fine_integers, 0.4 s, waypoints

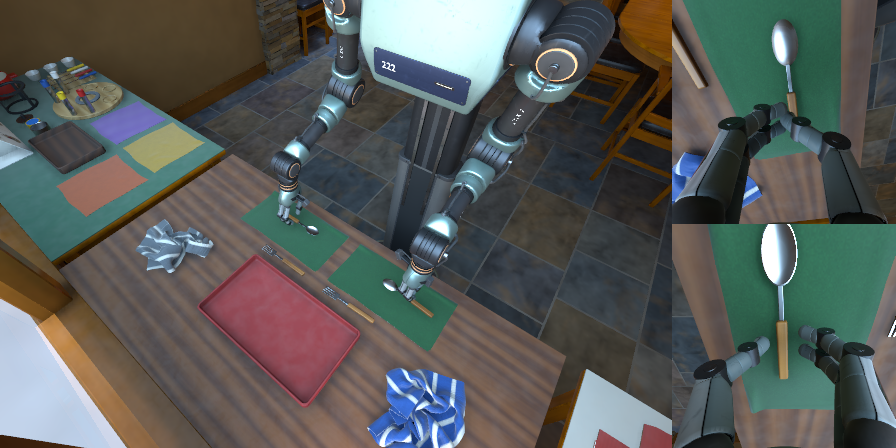R 279 -299 812, 0 0 -100, 100 4 0, 32, tips 0 -25 145, 12 24 146, -12 24 146. L 301 190 852, 0 0 -100, -96 27 0, 0, tips 0 5 145, 12 -4 146, -12 -4 146. Base. Camera 779 292 1724, -49 -39 -78, -62 78 0
27942,-29887,81182,21682,22676,35,3174,0,-2492,14546,1152,2387,14636,-1152,2396,14629,30140,18992,85176,-18960,25047,63,0,0,463,14501,1151,-450,14646,-1152,-401,14617,0,0,0

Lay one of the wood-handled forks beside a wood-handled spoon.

29146,-29139,85247,19147,24859,43,4002,0,-2953,14547,1151,2843,14637,-1151,2779,14632,30136,19014,85172,-18957,25044,63,0,0,330,14469,1151,-358,14632,-1152,-225,14543,5,2,0
